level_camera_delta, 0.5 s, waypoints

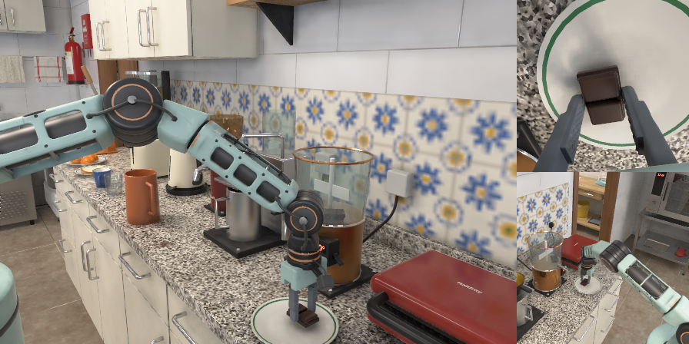R 95 504 738, 2 100 0, -80 2 -61, 38. Camera 1426, 0 25 97, 100 0 0

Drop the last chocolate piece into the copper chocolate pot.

R511296525520556475495
